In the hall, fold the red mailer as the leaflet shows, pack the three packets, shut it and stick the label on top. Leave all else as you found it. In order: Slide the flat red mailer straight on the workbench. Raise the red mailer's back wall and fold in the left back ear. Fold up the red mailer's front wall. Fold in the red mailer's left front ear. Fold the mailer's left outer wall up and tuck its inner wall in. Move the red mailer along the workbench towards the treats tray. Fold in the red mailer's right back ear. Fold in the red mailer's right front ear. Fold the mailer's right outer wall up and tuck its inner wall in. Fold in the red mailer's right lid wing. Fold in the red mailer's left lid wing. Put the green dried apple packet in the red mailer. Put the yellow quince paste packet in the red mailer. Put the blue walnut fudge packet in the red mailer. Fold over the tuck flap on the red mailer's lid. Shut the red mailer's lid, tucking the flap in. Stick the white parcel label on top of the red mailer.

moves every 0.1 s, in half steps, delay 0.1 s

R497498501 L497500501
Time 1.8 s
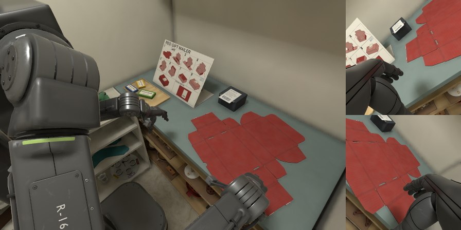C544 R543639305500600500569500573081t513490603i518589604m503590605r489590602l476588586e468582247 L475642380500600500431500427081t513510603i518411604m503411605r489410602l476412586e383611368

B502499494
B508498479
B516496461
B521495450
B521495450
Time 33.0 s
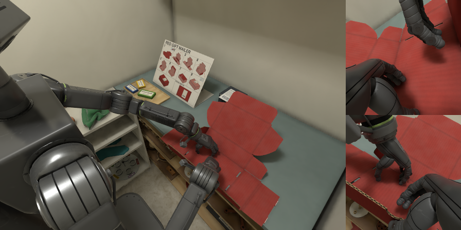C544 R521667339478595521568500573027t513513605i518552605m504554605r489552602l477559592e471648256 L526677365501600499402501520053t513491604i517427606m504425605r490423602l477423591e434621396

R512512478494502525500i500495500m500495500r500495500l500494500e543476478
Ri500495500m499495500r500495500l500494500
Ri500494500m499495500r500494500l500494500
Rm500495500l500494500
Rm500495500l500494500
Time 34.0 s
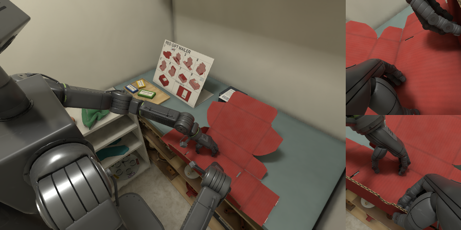C544 R522669336465592518568512572000t513528602i517538603m504540602r489541603l477541592e479643252 L526677365501600499402501520053t513492604i517427606m504425605r490423602l477423591e434621396

Rt504530485i498480488m500493497r502492496l500499500
R500502502i497479487m500492497
R500504502t504532484r501495497
Rt504532483i497481488
hold
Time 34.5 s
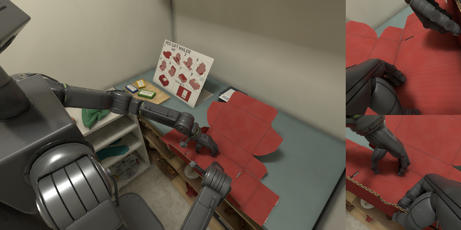C544 R522669336466592518568511572000t513527603i517536603m502539603r490538602l477540592e479643252 L526677365501600499402501520053t513492604i517427606m504425605r490423602l477423591e434621396

hold
Rr500497499 L485478509500492498500
L473436516499484496500l500499500
L466400520498478491500t500504500m500499500
L460390521497476487500t500502500
L449410520494472484500
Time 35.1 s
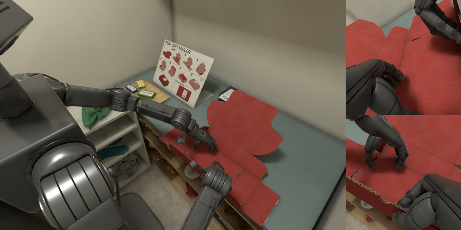C544 R523669336465592518568512572000t513527603i517536603m502538603r489538602l477540592e479644252 L522666368504600499401504512060t512497604i517424606m504424605r490423602l477422591e428620404

L437434521490466481500
L428450523488464481500e425526537
L425460520487462478500e420530529
L419476510487462476500
L412494496489462477500
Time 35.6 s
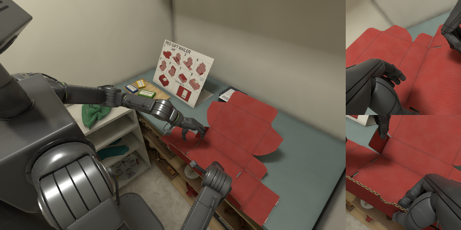C544 R523669336465592518568511572000t513527603i517536603m502538603r489538602l477540592e479643252 L511654372517598495402516489061t512497604i517424606m504423605r490423602l477422591e416624410

Rm502492495 L403510484490464475500
L400518479492464473500
L397524476492464473500
L399526474492464473500e397556457
L404536472493468478500e402546457
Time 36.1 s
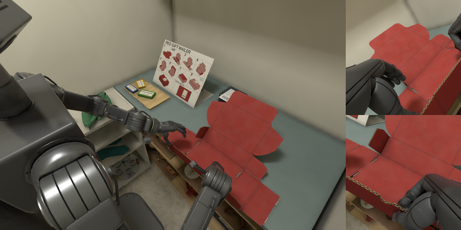C544 R523669336465592518568511572000t513527603i517536603m504538603r489538602l477540592e479643252 L490656368539592496415534460061t512497604i517424606m504423605r490423602l477422591e391639405

L414550472494474482500e407534458
Ri497480487 L439576480497484489500e427524463
L467590492e451514473
R498504500 L500572515e483504494
L527538534e510494511
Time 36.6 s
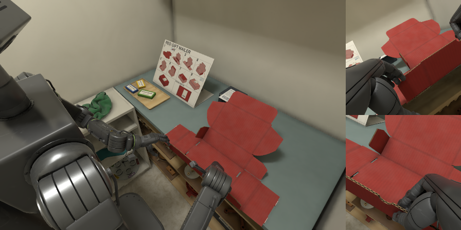C544 R523669336466592518568511572000t513527603i517536603m504538603r489538602l477540592e480643252 L477668365548588499425541448061t512497604i517424606m504423605r490423602l477422591e377644399

L545510540504506501500e531486524
L555500535507514504500
L561496522513520505500
L562496509515524506500
L561496495517526506500
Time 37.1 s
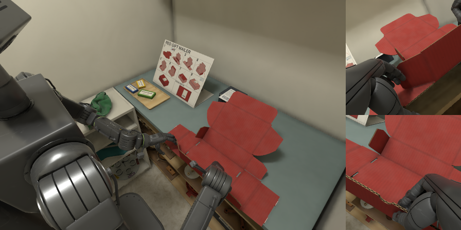C544 R523669336466592518568512572000t513527603i517536603m504538603r489538602l477540592e480643252 L486673371547588500421541454061t512497604i517425606m504424605r490423602l477422591e383642403

L558496482518526509500i500498499
L552494468520522511500
L544494457519518513500e574488494
L533492451514512520500i501498500
L523490450508506527500
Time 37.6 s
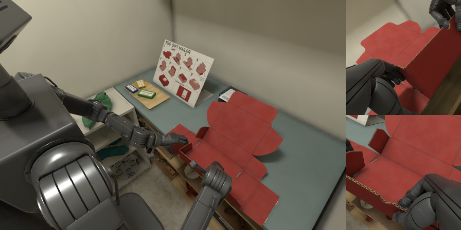C544 R523669336466592518568512572000t513527603i517536603m504538603r489538602l477540592e480643252 L498672367540591504412540474061t512498604i517424605m504423605r490423602l477422591e397639404

L512486453500502533500
L504486460495502538500i501499500
L501488473495502528500
hold
L497496495499500506500
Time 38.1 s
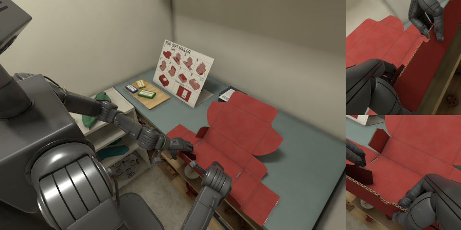C544 R523669336465592518568512572000t513527603i517536603m504538603r489538602l477540592e480643252 L500670358519598504405520477062t512498604i518422605m504423605r490423602l477422591e411637400

Li501501500
Rm501492495r501498499
Li500501501
Li500501501
L499480506502496492500
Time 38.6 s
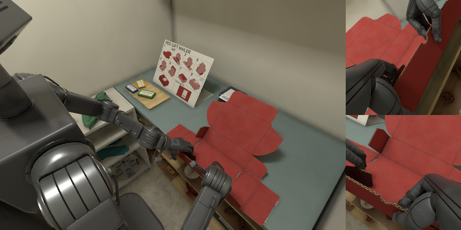C544 R523669336465592518568512572000t513527603i517536603m503538603r489538602l477540592e480643252 L500670358517599504404517477062t512498604i518422606m504423605r490423602l477422591e412636400

L499446514505490479500i500502500
L489432520510482468500t500494500i500498499m500506500r500506500l500508501e481502512
L472444522514478462500t500488500m500511500r500511500l500510501e464514503
R498504500498500501500 L458468520516476463500t500487500i500498500m500512500r500512500l500513500e440536485
R500504502495500503500e515492500 L449484520516476463500t500497500i499502500m500505500r499504500l500501500e419552463
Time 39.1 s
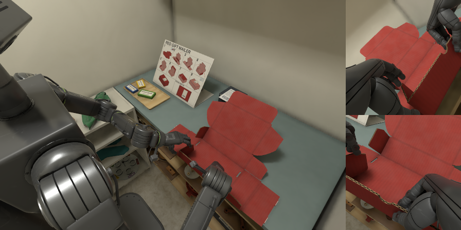C544 R523669336465592518568512572000t513527603i517536603m503538603r489538602l477540592e479643252 L498660361533594512412535469052t512490604i518421605m504431605r490431602l477431592e409637401

R500504502494500507500i497479486m501491494r500499500e525488498 L448496520516474463500t501492499i499511500r500501500l500499500e407560445
R501504502494502507500e530484495 L446508517518474463500t500501500i500502500m500502500r500502500l500503500e403556434
R501506502494502507500 L449526514520472464500t500497500i500505500m500505500r500505500l500505500e404552422
R501506502492500506500e527486499 L450544508523472465500t500498500i500507500e411544413
R501506502492500506500e529484499 L452560502525474467500i500512500e420536410
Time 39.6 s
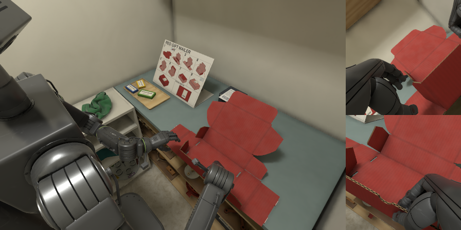C544 R523669337462591515568517571000t513527603i517536603m504537603r489538602l477540592e484641252 L488660366553579531431561460040t513485604i518428605m504437605r490437602l477436592e390648390

R501506502492500506500e532482498 L455568499525474467500t501490499i500505500m500502500e432526409
R501504502494500507500 L455572497525474467500t502475493i500510499m500507499e450520411
L457572497524474469500t500501500i500503500m500500501e468514414
L467584500524476471500m500498500e495510412
L485604502523476473500e532508407
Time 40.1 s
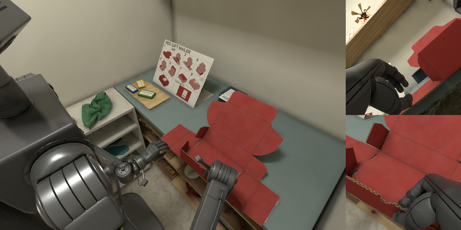C544 R524669337458590511567522571000t513527603i517536603m504537603r489538602l477540592e489638252 L479676367561555557459583463023t513476603i517440605m504440605r490438602l477437592e377654368

L512604517520480478500e565502413
L540580537514488485500e586498445
L545534549505498495500e560496492
L527488542500510502500
L505452528492518508500
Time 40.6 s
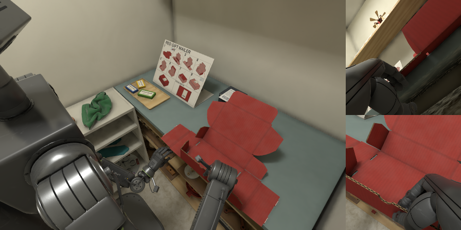C544 R524669337458590511567522571000t514527603i517536603m504537603r489538602l477540592e489638252 L484690373561542567472591469030t513482604i517439605m504439605r490438602l477437592e389655357

L496432517488520514500
L497426514483522518500m500499501
L503424513482522520500
Rm500493495r501495497 L510424511482524522500
L516424508484524523500i500495501
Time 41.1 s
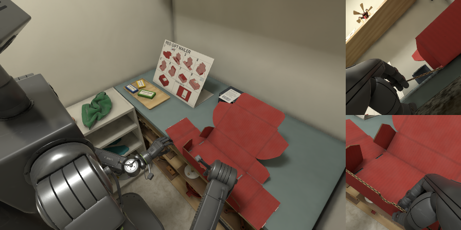C544 R524669337458590512567522571000t514527603i517536603m504537603r489537602l477540592e489638252 L485676377564559550453581464028t513482604i517444605m504439605r490438602l477437592e374654365

L522424503486524521500i500493501
Rr501499499 L525428498487526519500
L531438491489528520500i500499500
L539448485493532521500i500501500
L545456478494534523500i500502500
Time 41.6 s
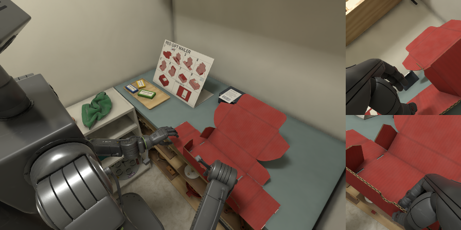C544 R524669337458590512567522571000t514527603i517536603m504537602r490536601l477540592e489638252 L491662376561572533436570467031t513482604i517437606m504439606r490438602l477437592e374654368

L548460475496536524500
L543468478497538522500
L534478488501540521500
L528488497503540519500
Rt502533483i497478485m500493496 L524494502506542518500
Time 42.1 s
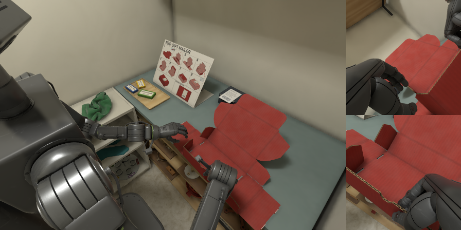C544 R524669337458590511567522571000t514527603i517536603m504537602r490536601l477540592e489638252 L500655371555583515418556489030t513482604i517439606m504439606r490438602l477437592e388649388

L524498504506542516500
L523502506508542517500
Rr500500501 L523504506508540517500
L523506506511540515500
L523508506511540515500
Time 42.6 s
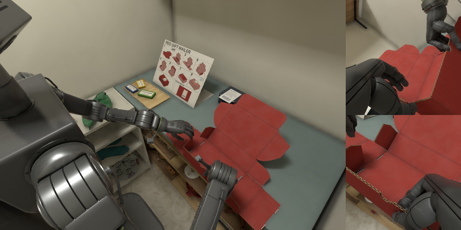C544 R524669337458590511567522571000t514527603i517536603m504537602r490536601l477540592e489638252 L505656371548588505413547516030t513482604i517439606m504439606r490438602l477437592e396640403

L521508505513540514500
L523510508515540514500
L523512508515540514500
L519510507514532512500
hold
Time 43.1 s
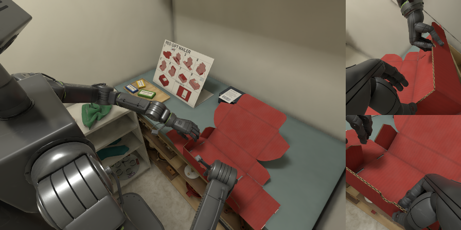C544 R524669337458590511567522571000t514527603i517536603m504537602r490536602l477540592e489638252 L510658372540592502418535546030t513482604i517439606m504439606r490438602l477437592e407625416

L501500502503508503500
hold
hold
hold
L486496499495486495500
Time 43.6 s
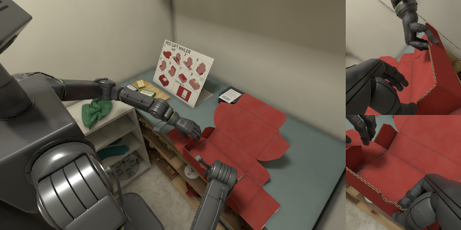C544 R524669337458590511567522571000t514527603i517536603m504537602r490536602l477540592e489638252 L511658373538593502420532551030t513482604i517439606m504439606r490438602l477437592e410619418

L472494497490472489500
L462492495485460486500
L460490496485456484500
L462490496485456484500
L462490496485456484500
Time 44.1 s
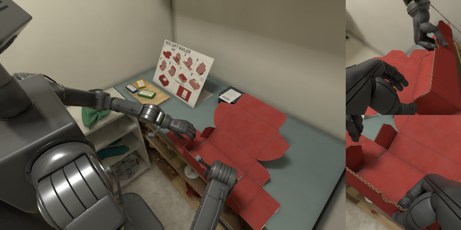C544 R524669337458590511567522571000t514527603i517536603m504537602r490536602l477540592e489638252 L505657372544590504414541530030t513482604i517439606m504439606r490438602l477437592e401631413

R496506499500498500500e507494496 L462490495485456484500
R496506499500494500500t501533483i497477484m500494496e515488491 L463490493485456484500
R496506499500492500500e519482490 L463496493488456483500
R496504499498492500500e519482490 L460502494492456482500
R496504499498492501500i497478485m500495497r501497498e518482492 L455516491497456479500
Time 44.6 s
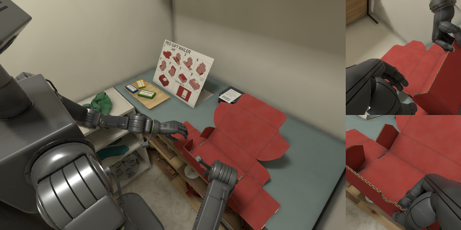C544 R524669337458590511565522573000t514527603i517536603m504537602r490536602l477540592e491636251 L498655371553584510415553497030t513482604i517439606m504439606r490438602l477437592e388645396

R494504499498490501500e518482492 L451526490502456476500
R494504499500490502500e518482492 L450532487504458476500
R495504497500492500500i497477484r500500499 L450534485506458477500e434520370
R497506497500494500500e512488495 L450536485506458477500e443508376
L450540485506458477500e454500389
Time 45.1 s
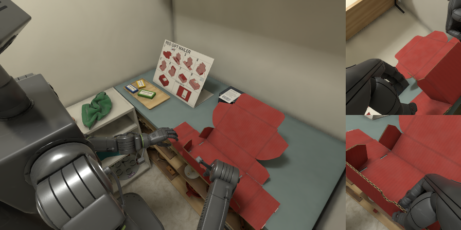C544 R524669337458590508561522576000t514527603i517537604m504536602r490535600l477540592e495633249 L488660370560575528431567473030t513482604i517439606m504439606r490438602l477437592e374654371

Rt501532484m501496498r500499500 L453552484508460475500e468496415
L457570481513464472500e489496448
L464586480519468472500e512500476
L473598483522470470500e539506491
L489612495524472471500
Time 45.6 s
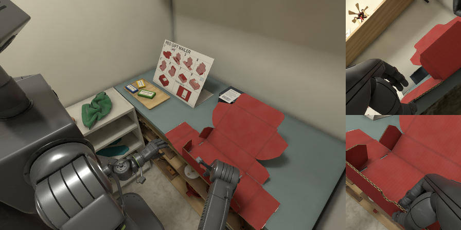C544 R524669337458590508561522577000t514527603i517537603m503536602r490535600l477540592e496631248 L478676367562557554457582463030t513482604i517439606m504439606r490438602l477437592e370654355

L507616506523476473500
L510584509517484482500
L507544506
L500514502502498500500
hold
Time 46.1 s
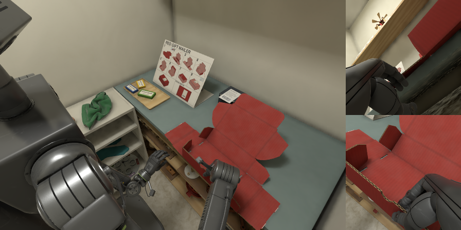C544 R524669337458590508561522577000t514526603i517536603m503536602r490534600l477540592e496632248 L479691368562541567473591469030t513482604i517439606m504439606r490438602l477437592e385655353

hold
R495504497498496501500e505492497
R491504496498494501500e508486492
R489504493498492501500e512480486
R487506493500492500500t500533483m501496497e512480486
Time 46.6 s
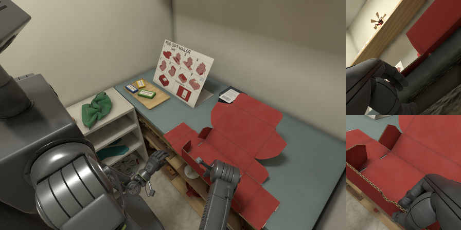C544 R523669336457590506559522578000t514526603i517536603m503536603r490535600l477540592e497630247 L479692368561542567471591469030t513482604i517439606m504439606r490438602l477437592e385654353

R487504493500492500500
R487504493500492500500
R489504495
hold
hold
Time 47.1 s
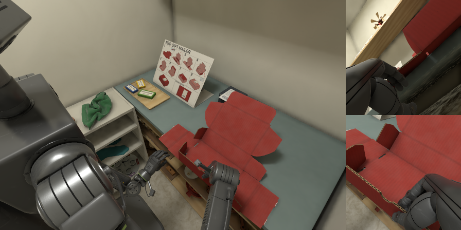C544 R522669335458590505556521580000t514526603i517536603m505537603r490535601l477540592e498627245 L479692368561542567471591469030t513482604i517439606m504439606r490438602l477437592e385654353

R494504499
hold
L500500502
L511500513
L525502525
L534502536
L536500536500502500500e536498530
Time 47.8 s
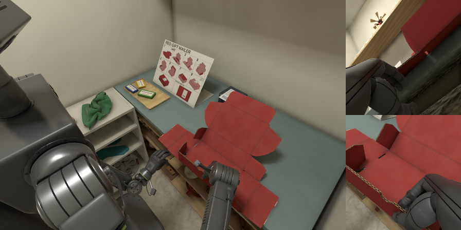C544 R522669335458590505556521580000t514526603i517536603m505537603r490535601l477540592e498627245 L482692371561542567471591469030t513482604i517439606m504439606r490438602l477437592e389654355

L523480531500506498500e509502537
L507458520503510497500
L495440513502512499500
L492432508500516502500
L492428506491518510500
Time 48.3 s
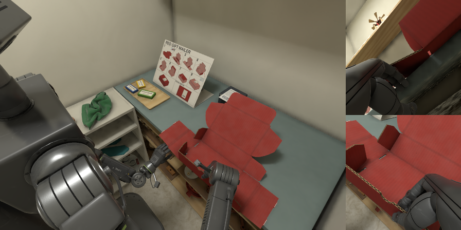C544 R522669335458590506556521580000t514526603i517536603m505537603r490535601l477540592e498627245 L486687376565541564471591471030t513482604i517439606m504440605r490438602l477437592e387655361

L495426505483520518500
Rt500533484r501498499 L500426500479522526500i500498500
L505426495478522530500
L508426492478524531500i500498500
L513428491478524531500i501498500e488500497
